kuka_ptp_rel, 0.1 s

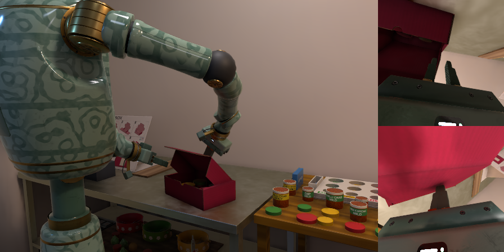R joints 71 31 -105 73 128 -48 21, 477 -98 1000, -1 57 -82, -26 80 55, 0. L joints 44 14 -112 101 13 -115 149, 363 21 986, 89 -3 -45, 2 100 -1, 22. Torso joints 537. Base. Camera -266 -974 1273, 60 79 -12, 79 -61 -4

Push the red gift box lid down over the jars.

R: PTP_REL {A1 0.01, A2 0.08, A3 0.00, A4 0.09, A5 -0.02, A6 0.03, A7 0.00}
L: PTP_REL {A1 3.11, A2 4.10, A3 0.53, A4 5.10, A5 4.13, A6 5.59, A7 -1.38}
